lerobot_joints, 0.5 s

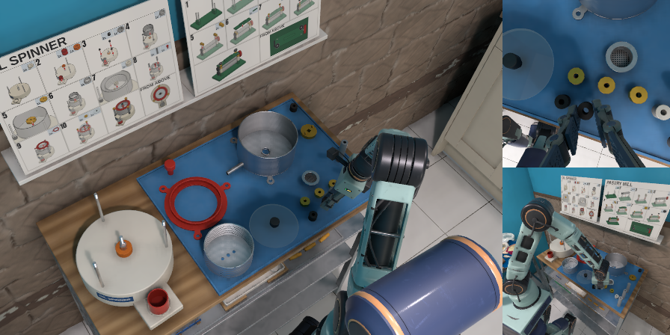R joints 56 26 -6 120 33 35 -106, 298 -341 66, 26 8 -96, 29 -96 0, 22. Torso joints 302. Base. Camera -3 526 1445, 32 -48 -82, -78 -62 6
{"j1.pos": 56.4, "j2.pos": 25.7, "j3.pos": -6.3, "j4.pos": 120.3, "j5.pos": 32.9, "j6.pos": 35.3, "j7.pos": -105.9, "grip.pos": 16, "t1.pos": 301.9, "forward.pos": 0.0, "left.pos": 0.0, "turn_left.pos": 0.0}

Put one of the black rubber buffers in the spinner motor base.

{"j1.pos": 41.3, "j2.pos": 16.9, "j3.pos": -6.3, "j4.pos": 124.5, "j5.pos": 28.9, "j6.pos": 33.8, "j7.pos": -84.0, "grip.pos": 13, "t1.pos": 301.9, "forward.pos": -0.1, "left.pos": 0.0, "turn_left.pos": 0.0}
